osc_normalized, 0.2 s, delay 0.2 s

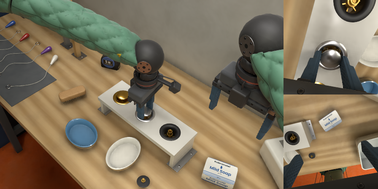R 723 -151 285, 0 0 -100, 0 -100 0, 110. L 720 116 98, 0 0 -100, -99 -13 0, 36. Camera 268 -284 802, 51 47 -72, 69 -73 1

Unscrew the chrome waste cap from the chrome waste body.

[-0.002, 0.002, 0.002, 0.000, 0.000, 0.000, -1.00, -0.008, 0.000, -0.010, -0.004, 0.006, -0.113, 0.15]
